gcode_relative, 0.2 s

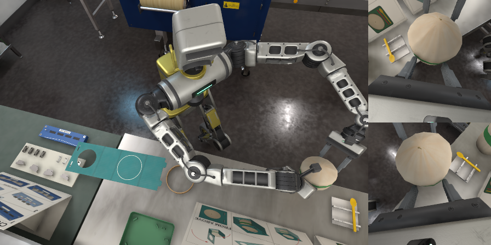R 596 118 877, 26 60 -76, 96 -4 29, 62. L 599 245 882, 22 -63 -75, -95 2 -30, 62. Base. Camera 507 -303 1711, -43 21 -88, 57 82 -8

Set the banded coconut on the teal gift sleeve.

T1 G91 G1 X0.0 Y0.0 Z0.0 A0.0 B0.0 C0.0 S60.2
T2 G91 G1 X0.0 Y0.0 Z0.0 A0.0 B0.0 C0.0 S60.0
M100 (base) -6.8 0.3 1.0
